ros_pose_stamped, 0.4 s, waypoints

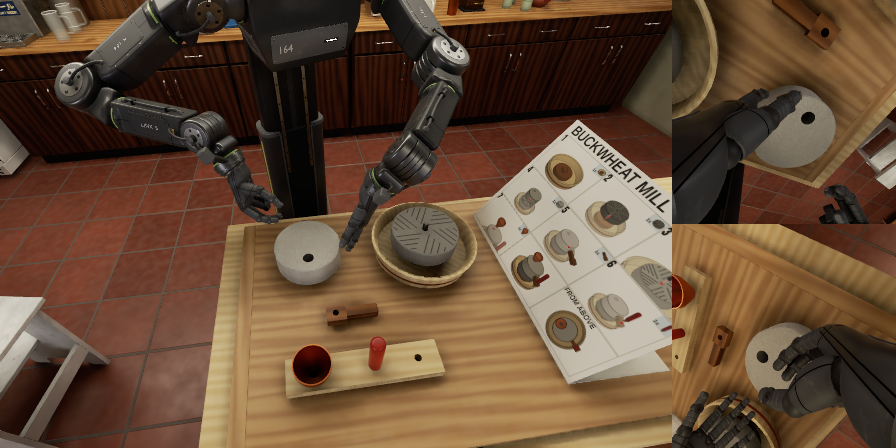R 403 -225 169, 67 70 -26, 6 -39 -92, 22, tips 20 26 105, 21 62 106, 6 59 107, -8 33 58, -18 33 50. L 476 -144 168, -55 -79 -27, -16 -22 96, 41, tips 58 -74 73, 29 -123 78, 4 -131 83, -19 -124 79, -41 -103 70. Base. Camera 894 -334 633, -62 31 -73, 47 88 -2
right_pose: {position: {x: 0.4030, y: -0.2247, z: 0.1694}, orientation: {x: -0.773, y: 0.176, z: -0.313, w: 0.523}}
right_gripper: {position: 0.0220}
right_thumb: {thumb_x: 0.0197, thumb_y: 0.0259, thumb_z: 0.1049}
right_index: {index_x: 0.0209, index_y: 0.0617, index_z: 0.1062}
right_middle: {middle_x: 0.0056, middle_y: 0.0591, middle_z: 0.1069}
right_ring: {ring_x: -0.0085, ring_y: 0.0334, ring_z: 0.0575}
right_little: {little_x: -0.0182, little_y: 0.0328, little_z: 0.0504}
left_pose: {position: {x: 0.4761, y: -0.1442, z: 0.1682}, orientation: {x: 0.761, y: -0.240, z: -0.182, w: 0.575}}
left_gripper: {position: 0.0407}
left_thumb: {thumb_x: 0.0579, thumb_y: -0.0738, thumb_z: 0.0730}
left_index: {index_x: 0.0291, index_y: -0.1226, index_z: 0.0780}
left_middle: {middle_x: 0.0044, middle_y: -0.1315, middle_z: 0.0828}
left_ring: {ring_x: -0.0194, ring_y: -0.1242, ring_z: 0.0786}
left_little: {little_x: -0.0414, little_y: -0.1034, little_z: 0.0696}
base: {forward: 0.0000, left: 0.0000, turn_left: 0.000}

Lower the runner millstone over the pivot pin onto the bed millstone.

right_pose: {position: {x: 0.4029, y: -0.2246, z: 0.1695}, orientation: {x: -0.772, y: 0.175, z: -0.314, w: 0.524}}
right_gripper: {position: 0.0400}
right_thumb: {thumb_x: 0.0576, thumb_y: 0.0722, thumb_z: 0.0740}
right_index: {index_x: 0.0283, index_y: 0.1204, index_z: 0.0808}
right_middle: {middle_x: 0.0047, middle_y: 0.1303, middle_z: 0.0841}
right_ring: {ring_x: -0.0190, ring_y: 0.1232, ring_z: 0.0803}
right_little: {little_x: -0.0406, little_y: 0.0991, little_z: 0.0746}
left_pose: {position: {x: 0.4761, y: -0.1442, z: 0.1681}, orientation: {x: 0.761, y: -0.240, z: -0.182, w: 0.575}}
left_gripper: {position: 0.0406}
left_thumb: {thumb_x: 0.0581, thumb_y: -0.0740, thumb_z: 0.0731}
left_index: {index_x: 0.0291, index_y: -0.1226, index_z: 0.0781}
left_middle: {middle_x: 0.0046, middle_y: -0.1318, middle_z: 0.0822}
left_ring: {ring_x: -0.0194, ring_y: -0.1243, ring_z: 0.0788}
left_little: {little_x: -0.0412, little_y: -0.1036, little_z: 0.0691}
